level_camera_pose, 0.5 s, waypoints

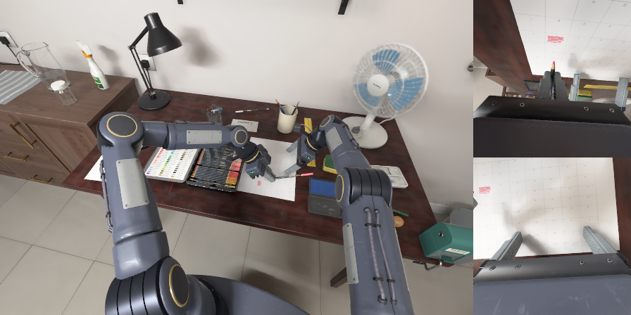R 212 674 582, -50 86 11, 21 0 98, 110. L 126 642 473, 60 79 -13, 21 0 98, 6. Base. Camera 690, 0 75 66, 100 0 0
R553668395450586511521500598110 L532661368560579487521500598006 B500500500

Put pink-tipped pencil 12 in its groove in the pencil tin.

R553669395451586511521500598110 L489655381529596494520500598000
